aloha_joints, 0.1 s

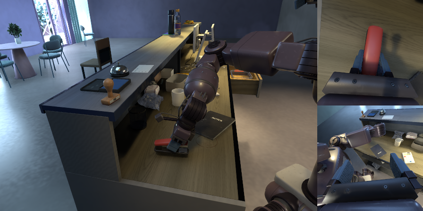R joints 73 50 -1 134 -70 74 19, 381 -85 530, 5 92 -39, 100 -8 -5, 94. L joints 94 25 134 123 135 68 -90, 327 623 60, 26 35 -90, 81 -59 0, 33. Torso joints 226. Camera -241 932 550, 82 -37 -44, -43 -90 -4
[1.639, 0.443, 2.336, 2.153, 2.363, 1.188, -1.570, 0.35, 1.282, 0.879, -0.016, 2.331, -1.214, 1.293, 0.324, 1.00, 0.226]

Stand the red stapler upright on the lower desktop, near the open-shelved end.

[1.641, 0.420, 2.382, 2.268, 2.436, 1.207, -1.592, 0.00, 1.283, 0.879, -0.016, 2.331, -1.214, 1.293, 0.324, 1.00, 0.225]
